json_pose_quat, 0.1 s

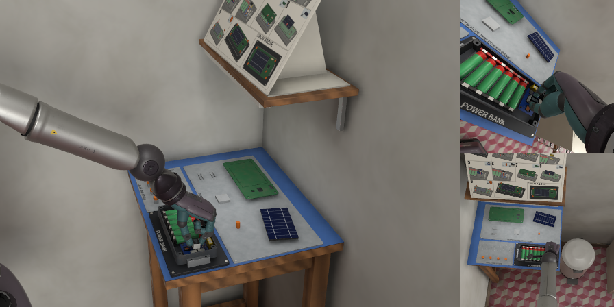R 509 -111 42, -10 -6 -99, 94 -32 -7, 4, tips 16 33 125, 16 60 126, 7 44 68, -10 41 61, -21 40 55. Base. Camera -9 -928 771, 53 71 -47, 80 -60 0
{"arm": {"position": [0.509, -0.111, 0.042], "rotation": [0.003, -0.810, -0.583, 0.058], "gripper": 0.004, "thumb": [0.016, 0.033, 0.125], "index": [0.016, 0.060, 0.126], "middle": [0.007, 0.044, 0.068], "ring": [-0.010, 0.041, 0.061], "little": [-0.021, 0.040, 0.055]}, "base": [0.000, 0.000, 0.000]}

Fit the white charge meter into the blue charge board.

{"arm": {"position": [0.510, -0.111, 0.039], "gripper": 0.000, "thumb": [0.017, 0.040, 0.123], "index": [0.017, 0.054, 0.125], "middle": [0.006, 0.044, 0.068], "little": [-0.021, 0.040, 0.056]}}
